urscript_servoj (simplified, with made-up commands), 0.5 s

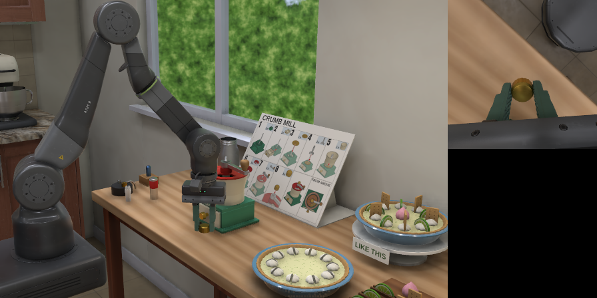R joints 19 36 104 0 40 -64, 424 -192 931, 0 0 -100, -72 70 0, 29. Torso joints 502. Base. Camera -329 -1253 1500, 59 76 -26, 79 -61 0
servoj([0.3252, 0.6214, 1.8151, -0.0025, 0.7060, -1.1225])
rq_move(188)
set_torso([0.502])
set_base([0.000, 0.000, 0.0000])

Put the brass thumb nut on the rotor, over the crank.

servoj([0.2280, 0.5025, 1.6781, -0.0052, 0.9617, -1.6733])
rq_move(254)
set_base([0.000, 0.000, 0.0001])
